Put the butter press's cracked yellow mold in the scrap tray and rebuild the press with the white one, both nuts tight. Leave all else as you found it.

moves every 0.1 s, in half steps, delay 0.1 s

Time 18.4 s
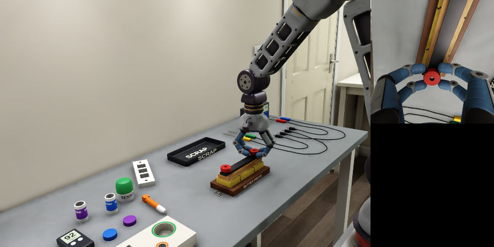C518 R551606480500600500417500556021t518481631i518518630m482519631r482481631e593481425

R500500500500614500500
R500500500500614500500
R500500500500614500500
R500500500500614500500
R500500500500614500500
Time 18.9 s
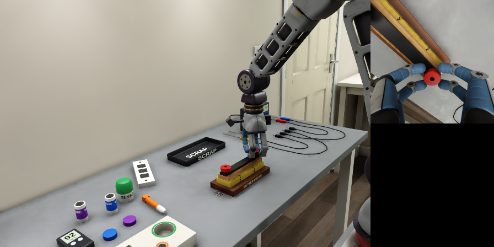C518 R551606480500600500506500600021t518481631i518518630m482519631r482481631e593481425

R500500500501614498500
R500500500501614498500
R500500500500614500500
R500500500500614500500t500501500i500499500m500499500r500501500
R500500500500614500500t500505500i500495500m500495500r500505500
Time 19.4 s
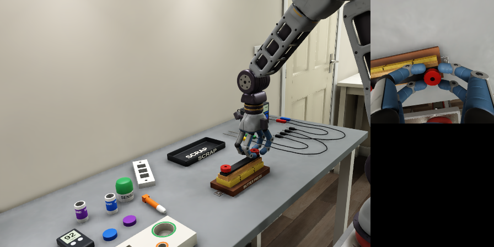C518 R551606480500600500589500545021t518481631i518518630m482519631r482481631e593481425

R500500500501612498500
R500500500501612498500t500504500i500495500m500495500r500505500
R500500500500608500500t500503500m500496500r500504500
R500500500500564500500t500500499i500496498m500496498r500504498
R500500500500506500500t500508494i500486491m500485490r500514491
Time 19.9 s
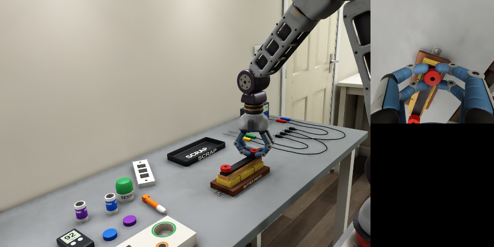C518 R551606481500600500585500448011t518486631i518513631m482514631r482487631e593481425

R500500500500448500500t500514490i500478484m500477483r500522484
R500498500500410500500t500512492i500480487m500481487r500519487
R499496502500392500500t500507496i500485491m500487492r500514491
R499496502500388500500t500504498i500489494m500491495r500510494
R499496502499386502500t500502499i500492496m500494497r500508496
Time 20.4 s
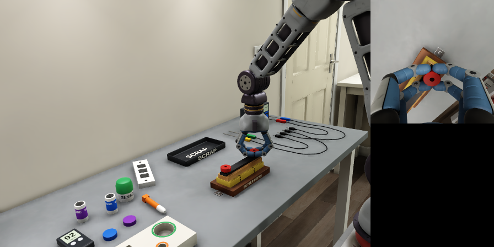C518 R551607480500600500600500491002t518490627i518509628m482508627r482491628e593481425

R499496502499386502500t500500499i500495497m500496498r500505497
R497496501500388500500t500499500i500497498m500498499r500503498
R498498499500388500500t500499500i500499499m500499500r500502499
R498498499500388500500m500500499r500501499
R500498500500388500500m500499500r500502499
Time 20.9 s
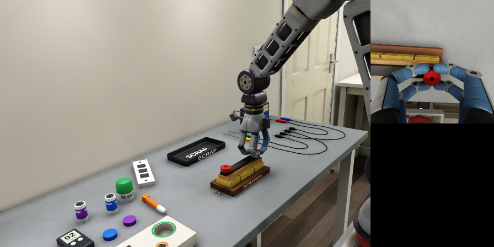C518 R551607481500600500559500581006t518488628i518510629m482509628r482490629e593481425

R500498500500388500500i500497498m500498499r500503498
R500498500500388500500t500501500i500496498r500504498
R500498500500388500500t500501499i500495497m500497498r500505497
R500498500498388499500
R500498500498388499500
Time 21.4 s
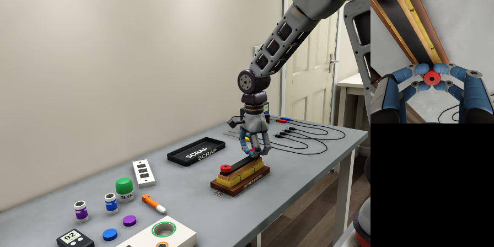C518 R551606481500600501462499593006t518488629i518510629m482509629r482489629e593481425

R500498500500388500500
R500498500499388502500m500497498
R500498500500388500500t500502499m500496498
R500498500500388500500
R500498500500386500500
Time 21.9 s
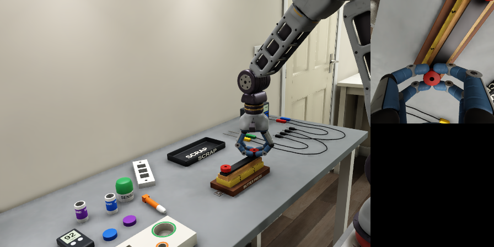C518 R551607481500600500401500516006t518488628i518510629m482509628r482490629e593481425

R500498500500388500500
R500498500500388500500
R500498500500388500500
R500498500500388500500
R500498500500388500500
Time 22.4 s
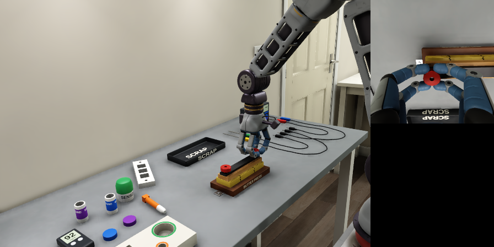C518 R551606480500600500435500424006t518488628i518510629m482509628r482490629e593481425

R502498501498388499500t500501500i500496498m500497499r500504498
R501498503498386499500t500499501i500498499m500500499r500502499
R499498502500392500500t500496501i500504500m500505501r500497500
R500498500500428500500t500494502i500507501m500508502r500493502
Rt500494502i500507501m500509502r500492502
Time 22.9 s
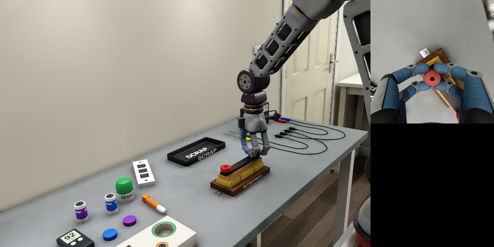C518 R551606481500600500530500404009t518487629i518512630m482510628r482489629e593481425

Ri500506501m500508502r500493501
R500500500500500500500m500504501r500497500
R500500500500504500500i500501500m500501500r500499500
R500500500500542500500m500499500
R500500500500586500500
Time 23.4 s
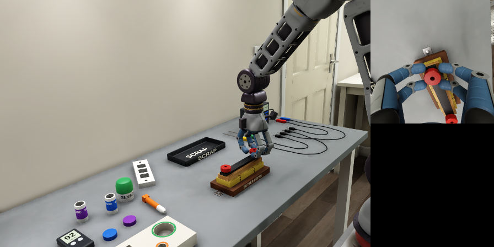C518 R551606481500600500541500409022t518481631i518519631m482519631r482481630e593481425

R500500500500608500500
R500500500500612500500
R500500500500614500500
R500500500500614500500
R500500500500614500500
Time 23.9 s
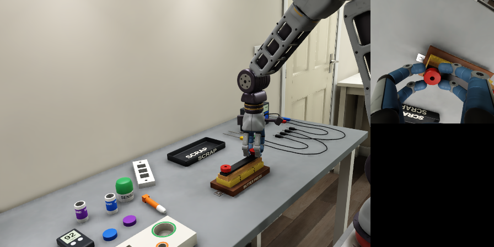C518 R551606481500600500453500412022t518481631i518519630m482519631r482481631e594481425

R500500500500614500500
R500500500501614498500
R500500500501614498500
R500500500500614500500
R500500500500614500500
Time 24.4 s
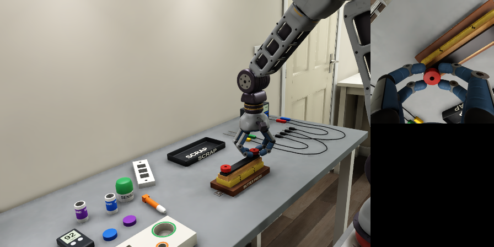C518 R551606481500600500400500496022t518481631i518519630m482519631r482481631e593481425

R500500500500614500500
R500500500500614500500
R500500500500614500500
R500500500500614500500
R500500500500614500500
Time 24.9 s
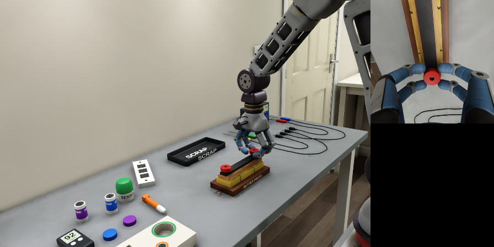C518 R551606481500600500446500584022t518481631i518519630m482519631r482481631e593481425

R500500500501614498500
R500500500501614498500
R500500500502614501500
R500500500502614501500
R500500500500614500500
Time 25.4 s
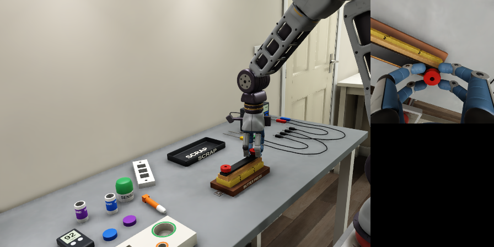C518 R551606481500600500545500589022t518481631i518519630m482519631r482481631e594481425

R500500500500614500500
R500500500500614500500t500502499i500499500m500499500r500501500
R500500500500614500500t500505499i500495500m500495500r500505500
R500500500500614500500t500505500
R500500500500614500500t500504500i500495500m500495500r500505500
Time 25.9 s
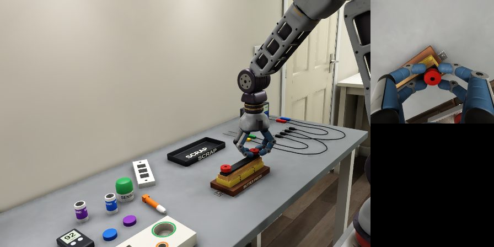C518 R551606481500600500600500506019t518483630i518518630m482517631r482482631e594481425

R500500500500608500500t500503500i500496500m500496500r500504500
R500500500500562500500t500500499i500496498m500496498r500504498
R500500500500506500500t500507494i500486491m500485490r500515491
R500500500500450500500t500514489i500478483m500476482r500522483
R500500500500410500500t500512492i500480487m500480486r500520486
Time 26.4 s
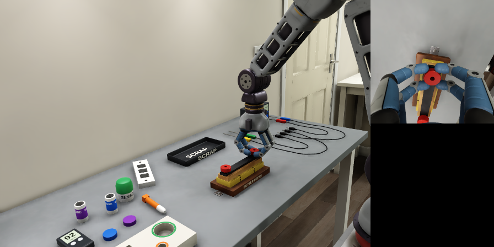C518 R551606480500600500583500444009t518487629i518512629m482512630r482488630e594481425

R499496502500390500500t500507496i500486491m500486491r500515490
R499494502500388500500t500504498i500490494m500491495r500511494
R499496502500388500500t500502499i500492496m500493496r500508495
R500496500500388500500t499500500i500495497m500496498r500506497
R498496499500388500500t500499500i500497498m500498499r500504498
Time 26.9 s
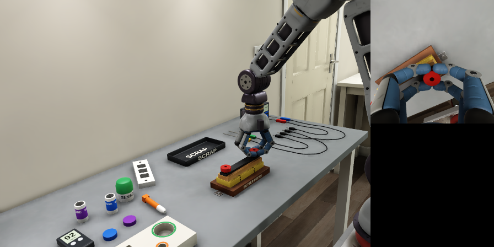C518 R551606480500600500595500532003t519490628i518509628m482508628r482490628e593481425

R498498499500388500500t500499501i500499499m500499500r500503499
R500498500500388500500t500499500m500499499r500502498
R500498500500388500500
R500498500500388500500t500499500i500498499m500499499r500502498
R500498500498386499500i500497498m500498499r500504498
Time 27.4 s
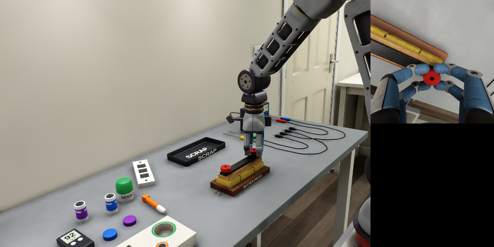C518 R551606481500600500523500597006t518488628i518510629m482510628r482489629e594481424

R500498500498386499500t500501499i500496497m500496498r500505497
R500498500500388500500t500502499i500495497m500495497r500506497
R500498500500388500500i500495497
R500498500500388500500
R500498500500388500500
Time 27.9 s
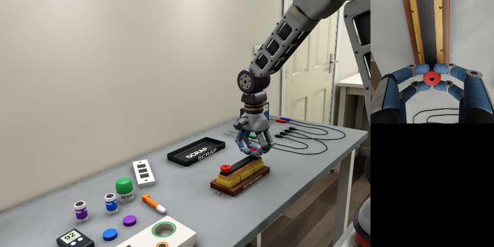C518 R551606481500600500428500570006t519489628i518510628m482509628r482490629e593481425

R500498500499388502500m500496498
R500498500500388500500
R500498500500388500500
R500498500500388500500
R500498500498388499500t500501500i500496498m500497498r500505497
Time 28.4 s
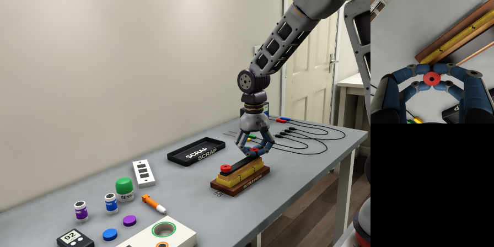C518 R551606481500600500403500475005t519489628i518510628m482509628r482490629e594481424

R500498500500388500500
R500500500500388500500
R500500500500388500500m500497499
R500500500500388500500
R500500500500388500500
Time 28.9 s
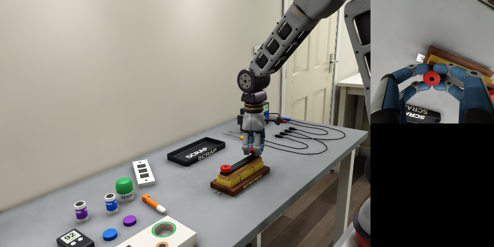C518 R551606481500600500470500405005t519488628i518510628m482509628r482490629e594481424

R500500500500392500500
R500496500500428500500
R500492500500472500500
R500492500
R500492500500500500500
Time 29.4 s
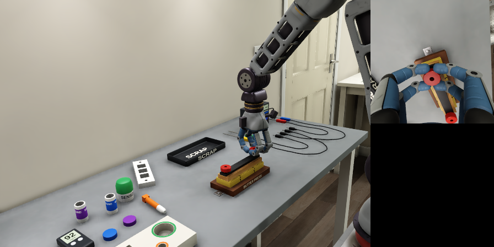C518 R551605481500600500541500409005t519489628i518510628m482509628r482490629e594481424

hold
hold
hold
R500480500
R500456500
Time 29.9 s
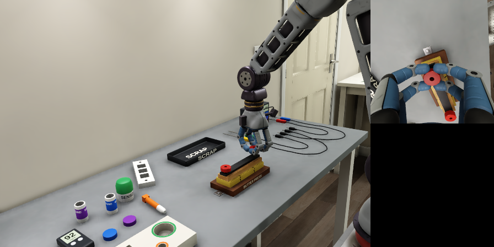C518 R551604480500600500541500409005t519489628i518510628m482509628r482490629e594481423

R500424500
R501406503
R509396514500510500500
R522406532498526499500
R541442559498548499500
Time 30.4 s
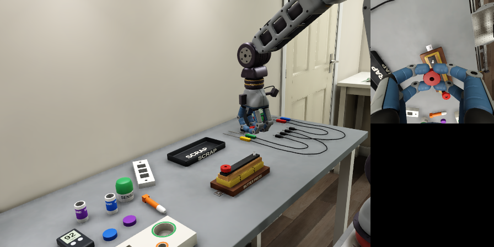C518 R551584482500600501539501408005t519489628i518510628m482509628r482490629e601478415

R551486578500564500500i500497499r500504498
R547538572500574500500
R534576550501578498500
R518602526501578498500
R508610507501578498500i500497498m500497499
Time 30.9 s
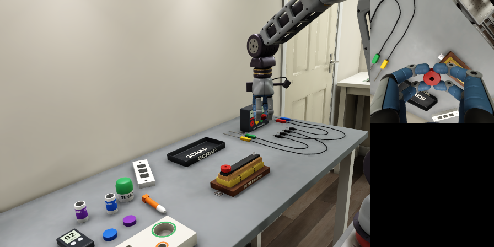C518 R562584498500600500483500402006t519488628i518510629m482509628r482490629e601479423

R500614500500578500500
R500612500502576501500
R501600498502560501500
R501582498500542500500
R500558500500524500500
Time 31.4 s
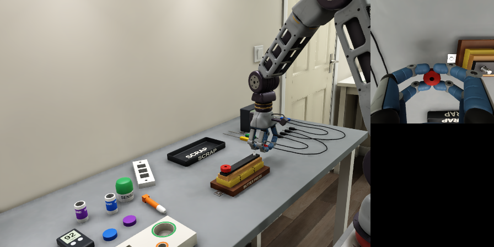C518 R563613499500600500426500433006t519488628i518510629m482509628r482490629e594486438

R500534500500512500500t499500500m500498499r500503498
R501514498t500498500i500500499m500501500r500500499
Rt500494502i500506501m500506502r500495501
R500500500t500492503i500510502m500510502r500491502
Ri500510502m500510502r500491502
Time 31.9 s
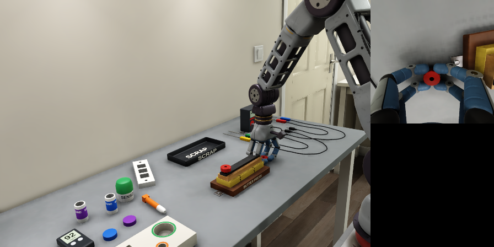C518 R563622499500600499418500443009t518486629i518511629m482511628r482488629e591489443

Rt500496500m500508501
Ri500503501m500503501
Rt500500499r500499500
hold
Ri500499500m500499500
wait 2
R500482500t500498501i500502500m500502500r500498500
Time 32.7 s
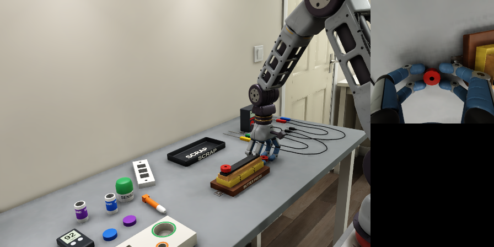C518 R563622499500600499418500443024t518480630i518520631m482520631r482480631e591489443

R498460499500504500500
R495430496502520501500
R491412490500540500500
R479408477500562500500
R464422465500580500500
